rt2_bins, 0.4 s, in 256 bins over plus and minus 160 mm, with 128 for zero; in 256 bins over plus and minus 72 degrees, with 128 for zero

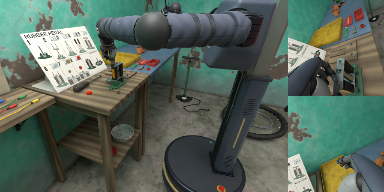R 511 -286 1089, 65 50 -57, 64 -76 7, 96, tips 15 -12 123, 21 106 124, 4 106 125, -13 107 122, -28 104 102. L 580 99 916, 0 0 -100, -31 95 0, 0, tips 18 -35 106, 19 -55 108, 6 -45 63, -10 -43 55, -22 -42 51. Base. Camera 271 870 1190, 16 -86 -48, -98 -20 3

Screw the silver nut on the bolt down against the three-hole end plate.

0 128 128 128 128 128 128 0 128 128 128 128 128 128 128 128 128 128 128 128 128 128 128 128 129 129 128 128 145 255 128 131 129 127 123 129 128 128 128 128 128 128 128 128 128 128 128 128
